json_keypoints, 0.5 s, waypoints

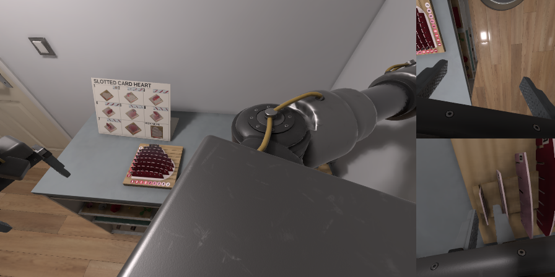R -182 -673 55, 0 0 -100, 34 -94 0, 24. L 454 -56 394, 0 0 -100, 0 100 0, 110. Base. Head -66 49. Camera 83 -72 731, 27 -60 -75, -91 -41 0
{"right": {"points": [-181.4, -672.9, 174.6, -188.9, -652.5, 54.6, -174.2, -693.6, 54.6]}, "left": {"points": [454.0, -56.6, 513.7, 453.8, 8.6, 393.8, 453.9, -121.4, 393.6]}, "base": [0.0, 0.0, 0.000], "head": [-1.144, 0.855]}

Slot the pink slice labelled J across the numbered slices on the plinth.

{"right": {"points": [-181.3, -672.7, 175.4, -185.1, -663.1, 55.4, -178.0, -682.9, 55.4]}, "left": {"points": [453.9, -56.1, 513.7, 453.8, 9.0, 393.8, 453.8, -121.0, 393.7]}}
